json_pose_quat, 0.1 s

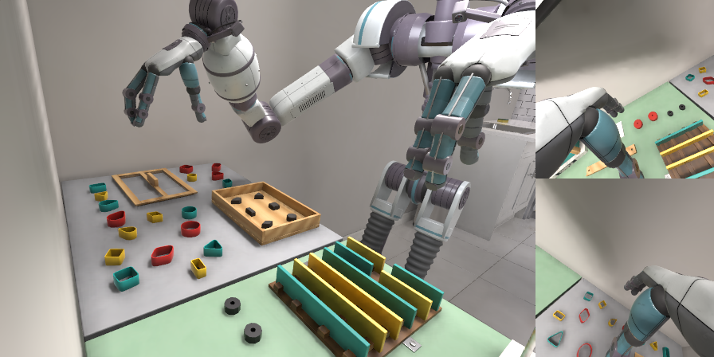R 740 -232 309, 0 0 -100, 100 0 0, 119, tips 21 -14 152, 34 130 153, 9 130 155. L 598 280 333, 0 0 -100, -100 0 0, 119, tips 22 14 152, 30 -130 154, 6 -130 154. Base. Camera 991 404 416, -61 -72 -34, -78 63 7
{"right": {"position": [0.740, -0.232, 0.309], "rotation": [0.001, -0.707, -0.707, 0.002], "gripper": 0.119, "thumb": [0.021, -0.014, 0.152], "index": [0.034, 0.130, 0.153], "middle": [0.009, 0.130, 0.155]}, "left": {"position": [0.598, 0.280, 0.333], "rotation": [0.000, 0.707, -0.707, 0.000], "gripper": 0.119, "thumb": [0.022, 0.014, 0.152], "index": [0.030, -0.130, 0.154], "middle": [0.006, -0.130, 0.154]}, "base": [0.000, 0.000, 0.000]}

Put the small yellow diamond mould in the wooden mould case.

{"right": {"position": [0.740, -0.239, 0.309], "rotation": [0.001, -0.705, -0.709, 0.002], "thumb": [0.021, -0.012, 0.152], "index": [0.034, 0.126, 0.154], "middle": [0.009, 0.128, 0.155]}}
